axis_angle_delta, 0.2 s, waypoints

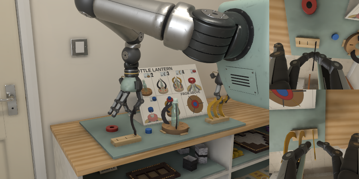R 503 -305 119, -3 -4 -100, 0 -100 4, 15, tips 0 -18 145, 23 101 131, 0 15 147, -23 101 131. L 506 221 142, -2 1 -100, 0 -100 -1, 0, tips 0 9 144, 23 -90 139, 0 -5 146, -23 -93 137. Base. Camera -399 685 458, 86 -46 -22, -47 -88 -1

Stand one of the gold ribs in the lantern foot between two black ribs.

right position: 0.0 0.0 0.0; gripper: 1.5; thumb: 0.0 0.0 0.0; index: 0.0 0.2 -0.2; middle: 0.0 0.0 0.0; ring: 0.0 0.2 -0.2
left position: 0.0 -0.1 1.5; rotation: 0.57 0.21 -0.80 0.1; thumb: 0.0 -2.1 -1.2; index: 0.0 0.1 0.1; middle: 0.0 3.2 -2.1; ring: 0.0 0.3 0.3
base: 0.0 0.0 0.0
